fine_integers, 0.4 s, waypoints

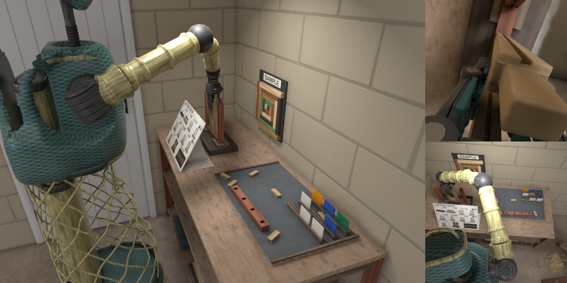R 740 307 1041, 0 0 -100, -100 4 0, 26. Base. Camera 125 -1334 1670, 31 84 -44, 94 -35 -2
73997,30695,104063,-21793,22572,-7,2602,0,0,0

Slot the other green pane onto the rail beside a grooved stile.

74020,30693,106637,-21792,22576,6,2600,-1,2,-3
